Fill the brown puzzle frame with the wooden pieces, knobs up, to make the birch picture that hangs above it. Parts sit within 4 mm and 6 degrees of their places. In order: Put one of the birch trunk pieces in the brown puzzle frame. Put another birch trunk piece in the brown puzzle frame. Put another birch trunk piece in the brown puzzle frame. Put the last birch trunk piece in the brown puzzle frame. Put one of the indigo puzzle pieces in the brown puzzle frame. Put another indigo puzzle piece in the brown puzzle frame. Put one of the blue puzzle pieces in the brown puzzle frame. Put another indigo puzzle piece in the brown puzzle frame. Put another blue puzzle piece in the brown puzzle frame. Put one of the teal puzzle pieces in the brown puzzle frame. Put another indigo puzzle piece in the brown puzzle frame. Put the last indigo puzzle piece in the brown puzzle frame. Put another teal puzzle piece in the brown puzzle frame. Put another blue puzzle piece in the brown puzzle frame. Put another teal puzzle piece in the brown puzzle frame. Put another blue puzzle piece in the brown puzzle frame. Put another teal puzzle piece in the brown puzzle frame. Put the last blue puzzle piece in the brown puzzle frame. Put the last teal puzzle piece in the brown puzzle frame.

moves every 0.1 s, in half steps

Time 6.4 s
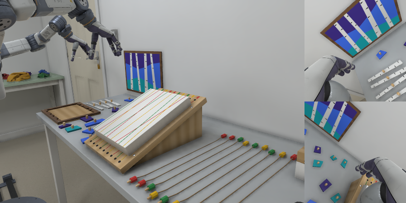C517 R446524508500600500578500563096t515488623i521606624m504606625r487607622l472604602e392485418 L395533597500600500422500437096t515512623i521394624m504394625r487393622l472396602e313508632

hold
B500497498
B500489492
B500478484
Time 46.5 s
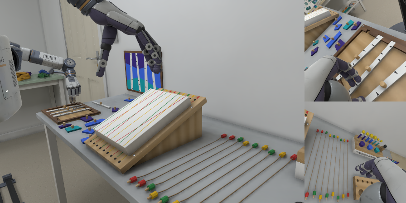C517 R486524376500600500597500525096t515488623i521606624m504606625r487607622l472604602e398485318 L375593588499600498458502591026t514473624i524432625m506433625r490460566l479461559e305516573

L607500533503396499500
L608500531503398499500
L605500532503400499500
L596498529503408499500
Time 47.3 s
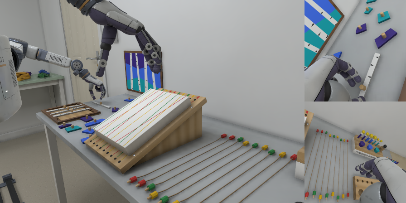C517 R486524376500600500597500525096t515488623i521606624m504606625r487607622l472604602e398485318 L412594599500600500400500491026t514474624i524432625m506433625r490460566l479461559e314514577

L526514505500476500500
L509506503
hold
hold
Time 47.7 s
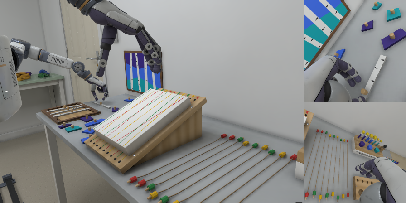C517 R486524376500600500597500525096t515488623i521606624m504606625r487607622l472604602e398485318 L414595599500600500401500484026t514474624i524432625m506433625r490460566l479461559e317515579

hold
L501516498t501494500i500505500m500505500
L501528498
L501532498i500505500m500505500
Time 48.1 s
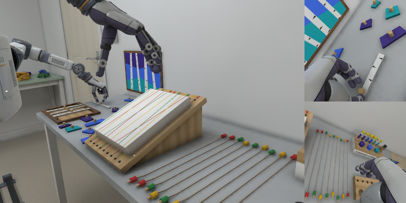C517 R486524376500600500597500525096t515488623i521606624m504606625r487607622l472604602e398485318 L414598599500600500401500484017t515469624i524436625m506437625r490460566l479461559e317515579

L500524500i500501500m500501500
L498514499t500498500i500501500m500501500r500500499l500500499
Li500501500m500501500r499500500l501500500
L500500500i500502500r500500499l500500499
Lt500498500r500500501l501500500
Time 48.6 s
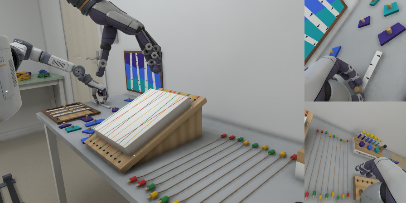C517 R486524376500600500597500525096t515488623i521606624m504606625r487607622l472604602e398485318 L414601599500600500401500484012t515466625i524439625m506439625r490460566l479461559e318516579

Lt499500500m500501500l500500501
Lt500495500i500505500m500505500
Lt500495500i500505500
Lt500495500i500506500m500505500
Lt500500499i500506500m500500499
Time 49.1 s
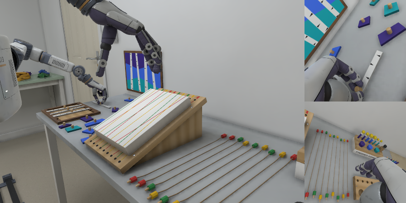C517 R486524376500600500597500525096t515488623i521606624m504606625r487607622l472604602e398485318 L414601599500600500401500484006t515463625i524444626m506442626r490460566l479461560e318516579

Lt500497499i500502499m500502499l500500499
Lr500500499
L500488500i500499499r500500498l500500498
L500466500
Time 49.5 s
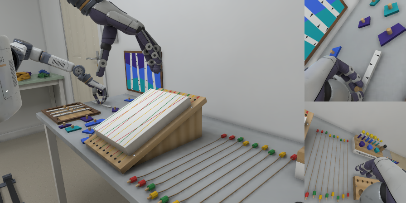C517 R486524376500600500597500525096t515488623i521606624m504606625r487607622l472604602e398485318 L414599599500600500401500484005t515463625i524444625m506442626r490460565l478461559e318516579

L500452500
L500454500
L500468500
hold
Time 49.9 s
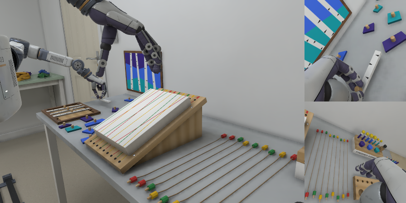C517 R486524376500600500597500525096t515488623i521606624m504606625r487607622l472604602e398485318 L414591599500600500401500484005t515463625i524444625m506442626r490460564l478461558e316514578

L500496500
hold
hold
L495500485501512498500
L486500469501530498500
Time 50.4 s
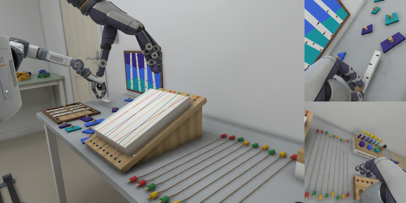C517 R486524376500600500597500525096t515488623i521606624m504606625r487607622l472604602e398485318 L413591597500600500401500489005t515463625i524444625m506442626r490460564l478461558e315514578

L471500445500554500500
L462500424500572500500
L454500409500586500500
L451500401498594499500
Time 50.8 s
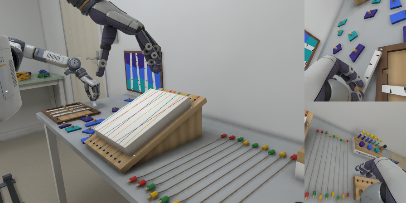C517 R486524376500600500597500525096t515488623i521606624m504606625r487607622l472604602e398485318 L405591582500600501407500538005t515463625i524444625m506442626r490460564l478461558e311513576

L450500399498598499500
L451500395498600499500
L450500397498600499500
L450502397497600501500
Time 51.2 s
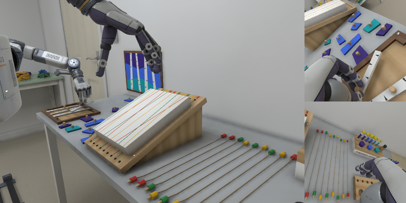C517 R486524376500600500597500525096t515488623i521606624m504606625r487607622l472604602e398485318 L395591562502600499451501587005t515463625i524444625m506442626r490460564l478461558e311514576

L459504415497584501500
L471508440499560502500
L484510469499532502500
L492506486
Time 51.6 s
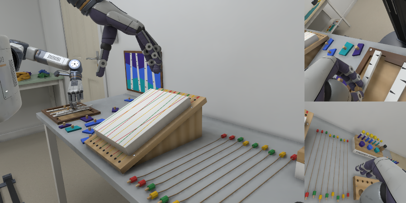C517 R486524376500600500597500525096t515488623i521606624m504606625r487607622l472604602e398485318 L390592552501600499485501599005t515463625i524444625m506442626r490460564l478461558e314516578

hold
hold
L500500500500500500500
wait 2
L501514498514500503500
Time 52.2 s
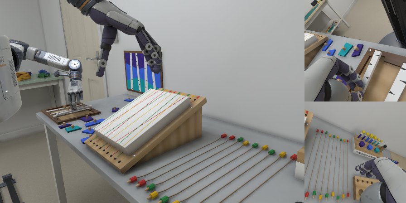C517 R486524376500600500597500525096t515488623i521606624m504606625r487607622l472604602e398485318 L390593551500600499486501599005t515463625i524444625m506442626r490460564l478461558e315516578

L501526496523502506500
L504522495519502505500
L503512497
L503504499499500497500
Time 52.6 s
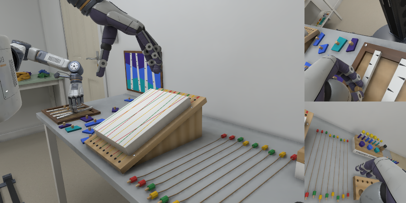C517 R486524376500600500597500525096t515488623i521606624m504606625r487607622l472604602e398485318 L390596551498600510487490599005t515463625i524444625m506442626r490460564l478461558e317517579

L501504498495500496500
L497504501496498499500
L496506501496498505500
L497506501494500506500
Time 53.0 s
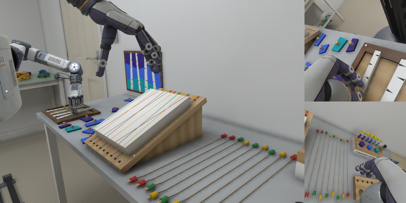C517 R486524376500600500597500525096t515488623i521606624m504606625r487607622l472604602e398485318 L390597551497600506486493599005t515463625i524444625m506442626r490460564l478461558e317517579

L500506500492502505500
L502504501491502501500
L502504501492502497500
L499506504492500493500
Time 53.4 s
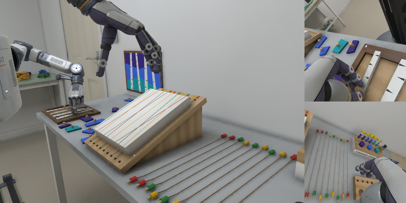C517 R486524376500600500597500525096t515488623i521606624m504606625r487607622l472604602e398485318 L390598551497600501487499599005t515463625i524444625m506442626r490460564l478461558e318518580

L498508506495498492500
hold
hold
L500500500
hold
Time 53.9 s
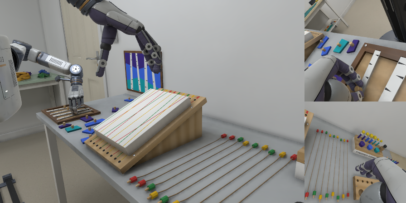C517 R486524376500600500597500525096t515488623i521606624m504606625r487607622l472604602e398485318 L390599551500600499486501599005t515463625i524444625m506442626r490460564l478461558e317517579

hold
L500502500t500498500m500501500
Lt501500500m500501500
L500500500t500502500i500498500m500498500
L500494500t500504500i500495500m500495500
L500476500t500511500i501489500m500489500
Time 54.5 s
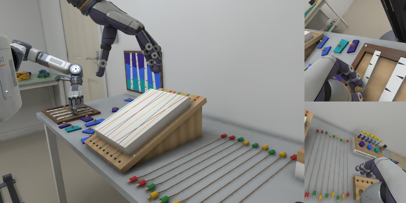C517 R486524376500600500597500525096t515488623i521606624m504606625r487607622l472604602e398485318 L390599551500600499486501599009t516465625i524442625m506441626r490460564l478461558e317517579

L501458498i500490500m500491500r500500501l500500501
L510464491500490500500t500507499m500495499e485500495
L524480481500476500500i499498500
L545496465500454500500r500500501l501500501
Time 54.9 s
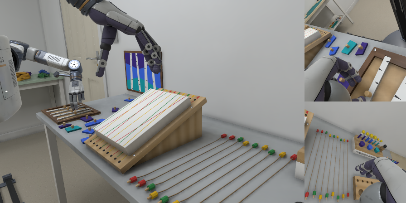C517 R486524376500600500597500525096t515488623i521606624m504606625r487607622l472604602e398485318 L393593549500600499476501597027t516474624i524432625m506432625r490460565l478461559e315517578

L560500452502436501500t499500500
L567502446502428501500
L567500446500428500500
L555506454501442498500
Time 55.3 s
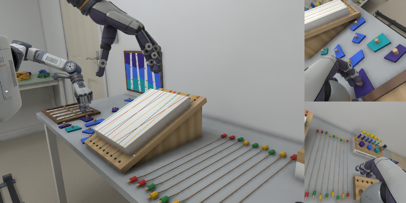C517 R486524376500600500597500525096t515488623i521606624m504606625r487607622l472604602e398485318 L406593539499600500434500575027t515474624i524433625m506432625r490460566l479461559e318517579

L541514468501458498500
L521514482499478497500
L509506493
L501502498500498500500
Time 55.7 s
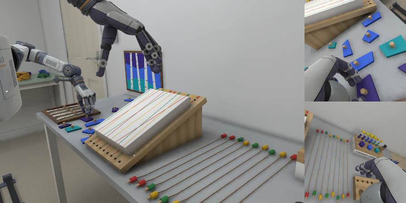C517 R486524376500600500597500525096t515488623i521606624m504606625r487607622l472604602e398485318 L410595535500600500424500566027t515474624i524433625m506432625r490460566l479461559e321519580

hold
L500500500
hold
hold
L501514498t500495500i500505500m500504500
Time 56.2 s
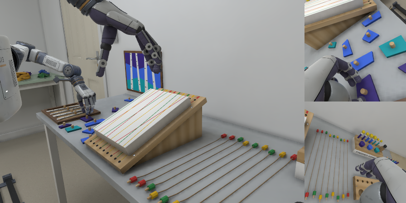C517 R486524376500600500597500525096t515488623i521606624m504606625r487607622l472604602e398485318 L410595535500600500424500565027t515474624i524433625m506432625r490460566l479461559e321519580

L501528498
L501532498i500505500m500504500
L500524500t500496500i500504500m500504500
L500514500t500499500i500501500m499500500
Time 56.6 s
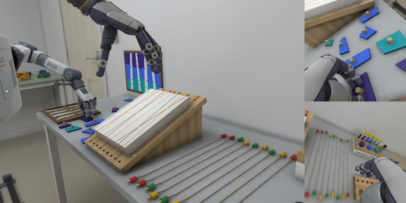C517 R486524376500600500597500525096t515488623i521606624m504606625r487607622l472604602e398485318 L410600535500600500424500565015t515468624i524439625m506438625r490460566l479461559e323520581

Lt500499500i500501500m499500500r500500499l500500499
Lt500499500i500501500m500501500r500499500l500500499
Lr500500499
Lm501502500r500500501l500500501
Lt500498500i500501500m500499500r500500499l501500500
Lt500495500i500505500m500504500r500500501l500500501
hold
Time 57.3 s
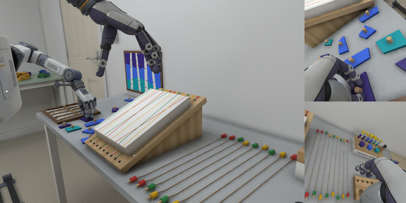C517 R486524376500600500597500525096t515488623i521606624m504606625r487607622l472604602e398485318 L410601535500600500424500565011t515466624i524441625m506439625r490460565l479461559e324520581

Lt500495500i500505500
Lt500497500i500506500m500505500
Li499501500m500501500
Lt500498499i499501499r500500499l500500499
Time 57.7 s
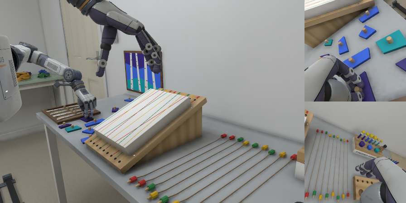C517 R486524376500600500597500525096t515488623i521606624m504606625r487607622l472604602e398485318 L410601535500600500424500565005t515464625i525445626m506442626r490460566l479461560e324520581

Lr500500498
L500488500l501500498
L500466500r500500498
L500452500
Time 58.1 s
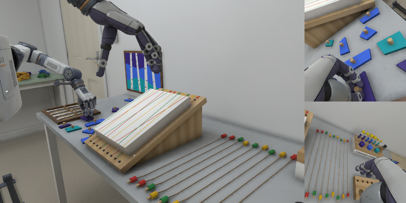C517 R486524376500600500597500525096t515488623i521606624m504606625r487607622l472604602e398485318 L410599535500600500424500565006t515464624i524445625m506442626r490460565l479461558e323520581

L500454500
L500468500
L500484500
L500496500
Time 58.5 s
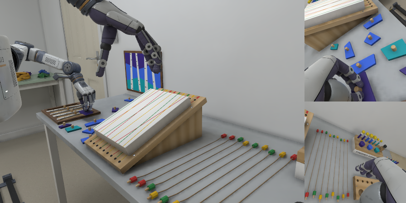C517 R486524376500600500597500525096t515488623i521606624m504606625r487607622l472604602e398485318 L410591535500600500424500565006t515464624i524445625m506442626r490460564l479461558e320518580

hold
hold
L493500512500514500500
L485500529500530500500
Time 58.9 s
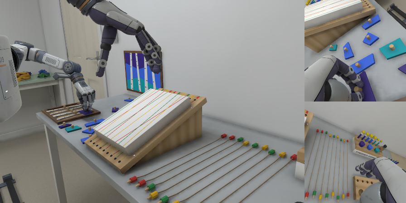C517 R486524376500600500597500525096t515488623i521606624m504606625r487607622l472604602e398485318 L409591537500600500428500570006t515464624i524445625m506442626r490460564l479461558e320518580

L476500549500550500500
L467500562500568500500
L461500573501582498500
L458500580501590498500
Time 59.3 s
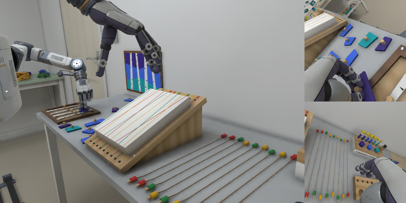C517 R486524376500600500597500525096t515488623i521606624m504606625r487607622l472604602e398485318 L402591549501600500467500594006t515464624i524445625m506442626r490460564l479461558e320518580

L454500585501596498500
L453500589500600500500
L451500588502602501500
L453502589502600501500
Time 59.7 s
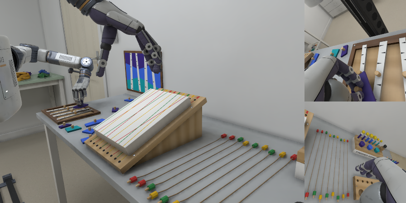C517 R486524376500600500597500525096t515488623i521606624m504606625r487607622l472604602e398485318 L393591566503600499533500594006t515464624i524445625m506442626r490460564l479461558e326521582

L459504579502588501500
L470510559502564501500
L481510534502538501500
L490508516
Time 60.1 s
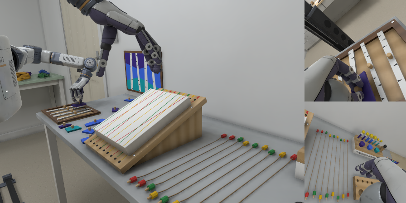C517 R486524376500600500597500525096t515488623i521606624m504606625r487607622l472604602e398485318 L388592576503600498566500575006t515464624i524445625m506442626r490460564l479461558e330523583

hold
L500500500501502503500
L500500500
hold
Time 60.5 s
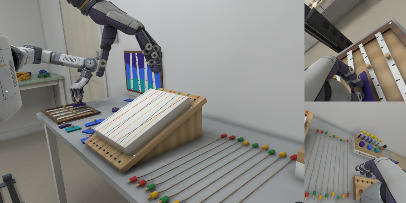C517 R486524376500600500597500525096t515488623i521606624m504606625r487607622l472604602e398485318 L388592577502600498567500574006t515464624i524445625m506442626r490460564l479461558e330523583

hold
hold
L500514500492500497500
L498528499484500496500
L498528499486500497500
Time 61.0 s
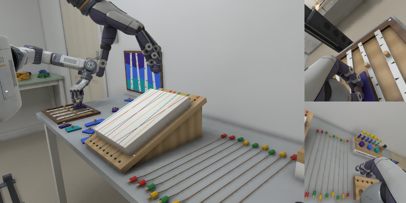C517 R486524376500600500597500525096t515488623i521606624m504606625r487607622l472604602e398485318 L388596576503600492567504574006t515464624i524445625m506442626r490460564l479461558e331524583

L499516502
L501506504
L500504506502500501500
L501506503506500500500
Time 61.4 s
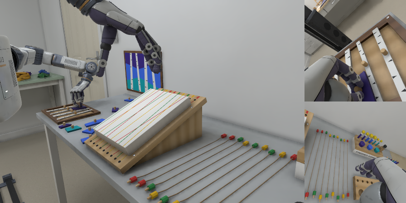C517 R486524376500600500597500525096t515488623i521606624m504606625r487607622l472604602e398485318 L388597577503600491567504574006t515464624i524445625m506442626r490460564l479461558e332525583

L501508498508500501500
L501510496508500501500
L499510496508500501500
hold
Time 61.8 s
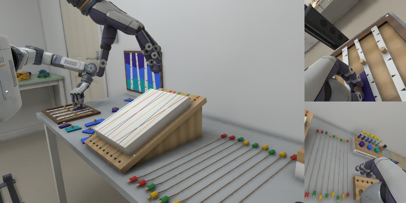C517 R486524376500600500597500525096t515488623i521606624m504606625r487607622l472604602e398485318 L388599577503600496567501574006t515463624i524444625m506442626r490460564l479461558e332525583

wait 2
L499502502t500499500i500501500
Lt501500500i500499500m500500501
Lt500502500i500498500m500498500
L500496500t500505500i500495500m500495500
L500478500t500511500i501488500m500489499r500500501
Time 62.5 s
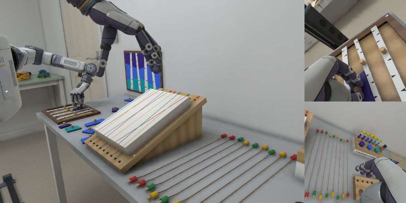C517 R486524376500600500597500525096t515488623i521606624m504606625r487607622l472604602e398485318 L388599577503600497567500574009t515465624i524443625m506440626r490460564l479461558e332525583

L504458499i500489500m500492500l500500501
L520462497500496500500t500506500i500493500r500500502
L545478493500492500500l500500502
L585494488501482503500m500501500
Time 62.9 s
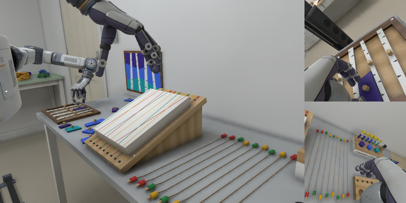C517 R485524376500600500597500525096t515488623i521606624m504606625r487607622l472604602e398485318 L391593576503600497565500576027t515474624i524433625m506432626r490460565l479461559e333525583

L622498487501476503500
L643502482501472503500
L645500481501470503500
L644500480503470503500e623532483
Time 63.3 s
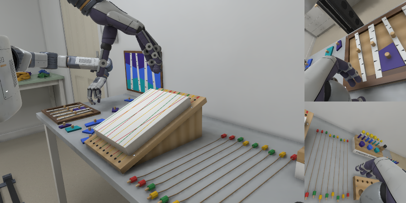C517 R486524376500600500597500525096t515488623i521606624m504606625r487607622l472604602e398485318 L417593573501600498551501586027t515474625i524433625m506433626r490460566l479461560e354534583

L638500482504472501500e622522476
L607510486502478501500
L572516490502484501500
L533514497
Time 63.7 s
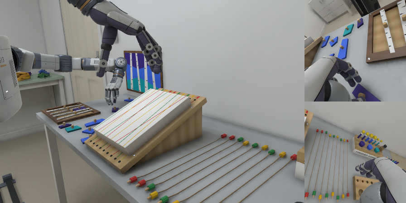C517 R486524376500600500597500525096t515488623i521606624m504606625r487607622l472604602e398485318 L438594570499600499537501593027t515474625i524433625m506433626r490460566l479461560e374538579

L513506500
hold
hold
hold
L499514502t500494500i500505500m500506500
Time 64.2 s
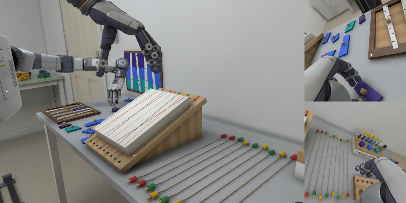C517 R486524376500600500597500525096t515488623i521606624m504606625r487607622l472604602e398485318 L441595570500600500536500593027t515474625i524433625m506433626r490460566l479461560e375539578

L499528502
L499532502i500505500m500506500
L500524500i500501499m500502499
L500514500t500498499i500502499m500501499r500500499l500500499
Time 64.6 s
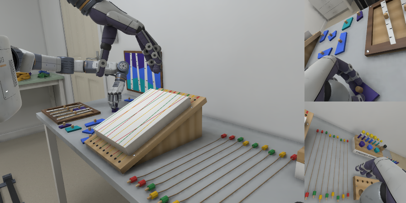C517 R486524376500600500597500525096t515488623i521606624m504606625r487607622l472604602e398485318 L441600570500600500536500593015t515469625i524438625m506439625r490460566l479461560e376541577

Li500501500m500501500r499500500
Lm500501500r500500499
Ll500500499
Lr500499498
Lt500502501i500501500m500501500r500500501l500500501
Lt500498501i500505500m500504500
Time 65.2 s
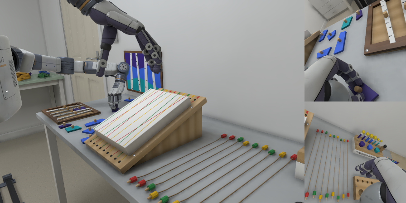C517 R486524376500600500597500525096t515488623i521606624m504606625r487607622l472604602e398485318 L441601570500600500536500593013t515468624i524439625m506441625r490460565l478461559e376541577

Lt500497501m500504500
Lt500495500i500505500m500505500
Lt500494500i500505500m500505500
Lt500499500i500505500m499500500
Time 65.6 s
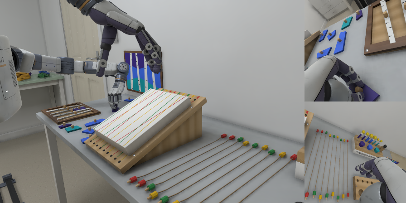C517 R486524376500600500597500525096t515488623i521606624m504606625r487607622l472604602e398485318 L441601570500600500536500593005t515465625i524445626m506445626r490460566l478461560e376541577

Lt500497499i499501499m500501499
Lr500500499l501500499
L500500500i499499499r500500498
L500484500i500501500l500500498
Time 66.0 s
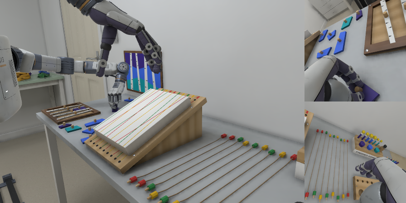C517 R486524376500600500597500525096t515488623i521606624m504606625r487607622l472604602e398485318 L441601570500600500536500593006t515464625i524444625m506444625r490460565l479461559e376541577

L500462500
L500450500
L498454499
L500470500
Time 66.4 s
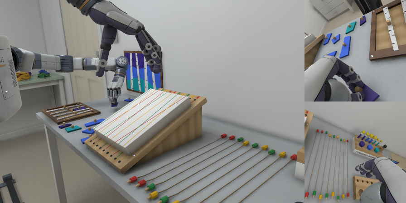C517 R486524376500600500597500525096t515488623i521606624m504606625r487607622l472604602e398485318 L440592570500600500535500593005t515464625i524444626m506444625r490460564l478461558e375538578

hold
hold
hold
L486500503500484500500
